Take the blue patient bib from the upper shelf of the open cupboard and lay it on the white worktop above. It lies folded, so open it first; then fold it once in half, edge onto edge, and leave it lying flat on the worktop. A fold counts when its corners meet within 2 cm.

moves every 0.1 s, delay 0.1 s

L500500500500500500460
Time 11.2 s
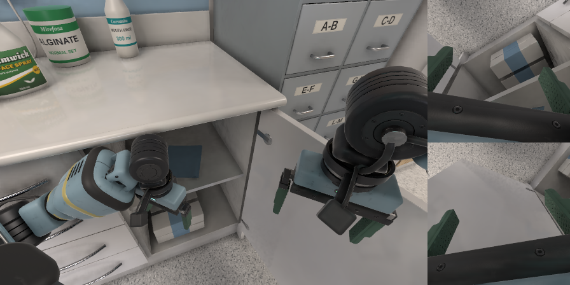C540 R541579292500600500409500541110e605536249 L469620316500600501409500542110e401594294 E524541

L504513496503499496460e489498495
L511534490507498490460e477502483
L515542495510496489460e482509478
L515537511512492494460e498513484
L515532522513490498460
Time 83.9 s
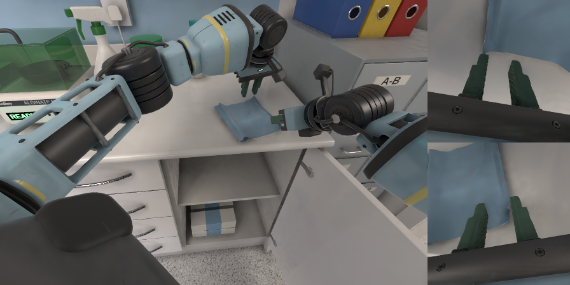C540 R542572363473559576594500533038e583549248 L528574398497593535405509470035e466536336 E539541

R491472489500498500540 L479471487499500502540
R488470485500497500540 L472468482499500502540e468486506
R486469482500496500536 L467467480499500503539
R486468482500496500500 L466467479498500503500
R487471482500497500500 L467469479498500503500e471486501
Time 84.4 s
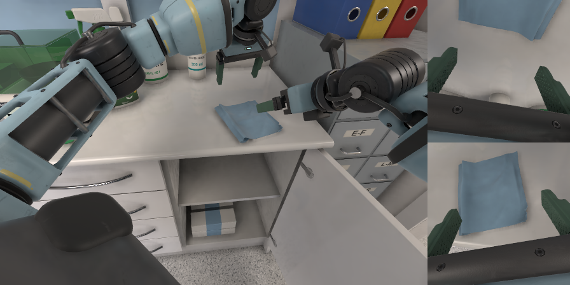C540 R537557355469559574592500539109e587542246 L515558390494594535405505470107e454530339 E539541

R487471484500497500500e505483495 L469468481499500503500e473479498
R489477487500497501500e503486496 L475474485499500503500e477477495
R493483491500497500500 L482482489e484481496
R497493496 L491492494499500501500e490490497
R499498499
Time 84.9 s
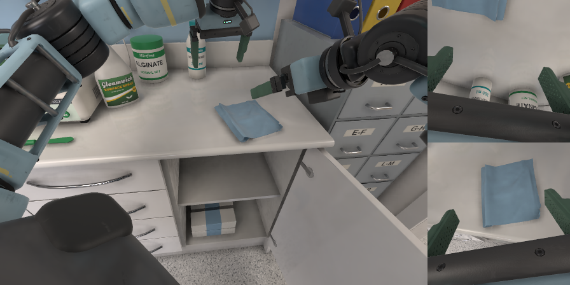C540 R531544348465559573590500543110e589534244 L501544382491594534405501470110e440520338 E539541

R499500500 L500500500
hold
hold
hold
L508508506500500500460
L518517511500500500460
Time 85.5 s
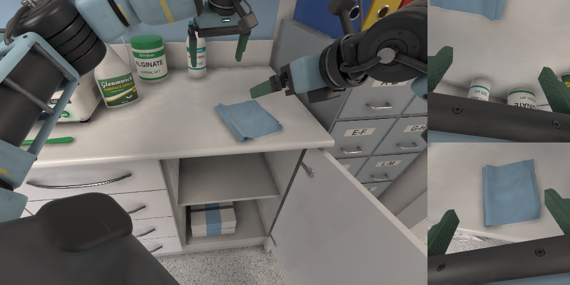C540 R531544348465559573590500543110e589533244 L501544382490594533405501470110e439519338 E539541

L528526517500501500460
L534532521500501500460
L537535523500501500460
L537534523501501500460
L532532520501500500468
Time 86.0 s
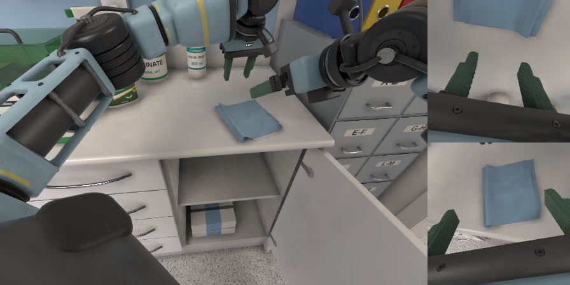C540 R531544348465559573590500543110e589533244 L518560392490594532404500471044e455525338 E539541

L526529516
L520524511
L515520508501501499500
L508511505
L502504502
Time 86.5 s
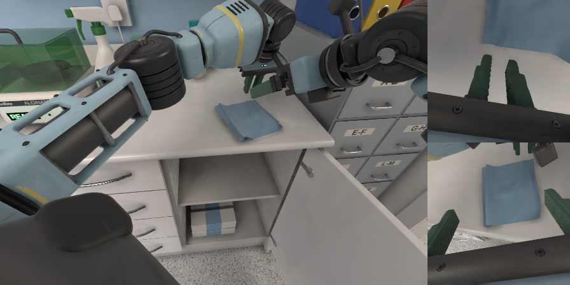C540 R531544348465559573590500543110e589533244 L529574399491594532404500472020e474531333 E539541

hold
hold
L503506501
L506513502
L505515501
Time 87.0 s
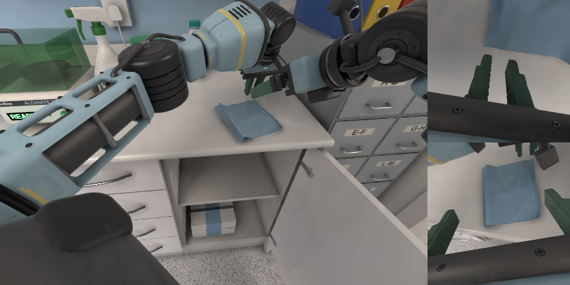C540 R531544348465559573590500543110e589534244 L530576399491594533404501472020e475532333 E539541

L503513501
L501512501
L501510500
L500507500
L500504500500500500495
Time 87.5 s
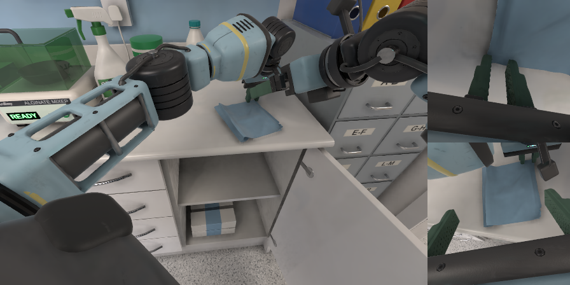C540 R531544348465559573590500543110e589534244 L531582399491594533404500472020e477536332 E539541

L499501500
L498501499500500500493
L497501499e492496503
L496501499500500500495
L496501499
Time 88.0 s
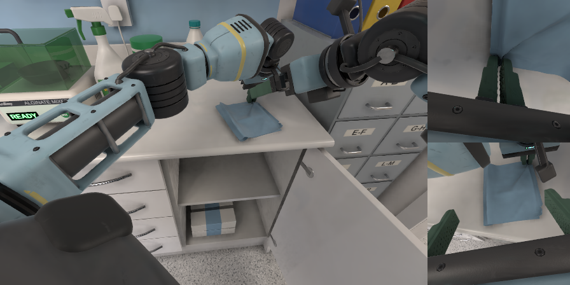C540 R531544348465559573590500543110e589534244 L530582399491594533404501472002e475536333 E539541

L496502499
L497501500
hold
hold
L499501500
L498498500
